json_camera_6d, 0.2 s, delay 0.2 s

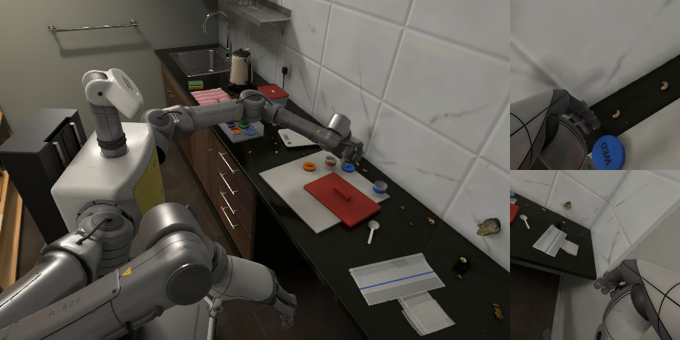R -10 243 566, -4 79 61, 100 3 3, 104, tips 9 -10 133, 25 112 135, 6 113 135, -11 113 131. L 409 -37 1387, -2 78 62, -82 34 -46, 62, tips 12 -12 134, 25 -90 136, 7 -90 136, -11 -43 71. Base. Camera 855, 4 -79 -61
{"right": {"position": [-0.010, 0.243, 0.566], "rotation": [-0.005, -0.615, 0.789, 0.999, 0.027, 0.027], "gripper": 0.104, "thumb": [0.009, -0.010, 0.133], "index": [0.025, 0.112, 0.135], "middle": [0.006, 0.113, 0.135], "ring": [-0.011, 0.113, 0.131]}, "left": {"position": [0.409, -0.037, 1.387], "rotation": [0.574, 0.519, -0.634, -0.819, 0.343, -0.460], "gripper": 0.062, "thumb": [0.012, -0.012, 0.134], "index": [0.025, -0.090, 0.136], "middle": [0.007, -0.090, 0.136], "ring": [-0.011, -0.043, 0.071]}, "base": [0.000, 0.000, 0.000]}

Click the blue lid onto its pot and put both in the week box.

{"right": {"position": [-0.010, 0.243, 0.566], "rotation": [-0.005, -0.615, 0.788, 0.999, 0.028, 0.028], "gripper": 0.104, "thumb": [0.009, -0.010, 0.133], "index": [0.025, 0.112, 0.135], "middle": [0.007, 0.113, 0.135], "ring": [-0.011, 0.113, 0.131]}, "left": {"position": [0.408, -0.018, 1.401], "rotation": [0.577, 0.517, -0.632, -0.817, 0.348, -0.461], "gripper": 0.054, "thumb": [0.013, -0.017, 0.134], "index": [0.025, -0.084, 0.136], "middle": [0.007, -0.085, 0.136], "ring": [-0.011, -0.043, 0.070]}, "base": [0.000, 0.000, 0.000]}
